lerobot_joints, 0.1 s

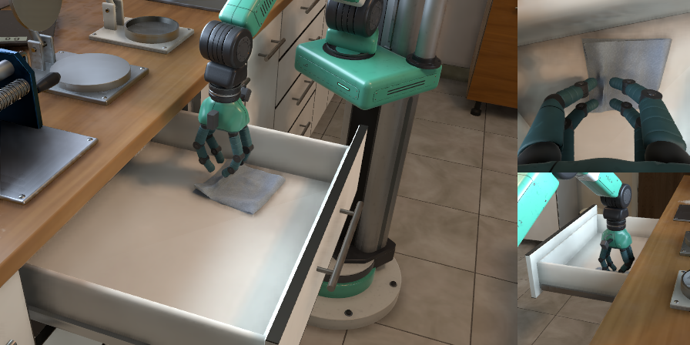R joints -24 48 78 0 54 -95, 593 232 780, 0 0 -100, -47 88 0, 17, tips 19 -17 147, 18 16 147, -18 16 147, -18 -16 146. Torso joints 656. Camera 1143 1090 1433, -50 -67 -55, -82 57 5
{"j1.pos": -23.5, "j2.pos": 48.1, "j3.pos": 77.6, "j4.pos": 0.0, "j5.pos": 54.3, "j6.pos": -94.6, "grip.pos": 13, "thumb_x.pos": 18.7, "thumb_y.pos": -16.6, "thumb_z.pos": 146.7, "index_x.pos": 18.4, "index_y.pos": 16.2, "index_z.pos": 146.8, "middle_x.pos": -18.4, "middle_y.pos": 16.5, "middle_z.pos": 146.7, "ring_x.pos": -18.4, "ring_y.pos": -16.5, "ring_z.pos": 146.2, "t1.pos": 655.7}

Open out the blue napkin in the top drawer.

{"j1.pos": -23.5, "j2.pos": 49.0, "j3.pos": 78.6, "j4.pos": 0.0, "j5.pos": 52.5, "j6.pos": -94.6, "grip.pos": 14, "thumb_x.pos": 18.7, "thumb_y.pos": -16.3, "thumb_z.pos": 146.9, "index_x.pos": 18.4, "index_y.pos": 16.1, "index_z.pos": 146.8, "middle_x.pos": -18.4, "middle_y.pos": 17.1, "middle_z.pos": 146.7, "ring_x.pos": -18.4, "ring_y.pos": -16.0, "ring_z.pos": 146.4, "t1.pos": 655.7}
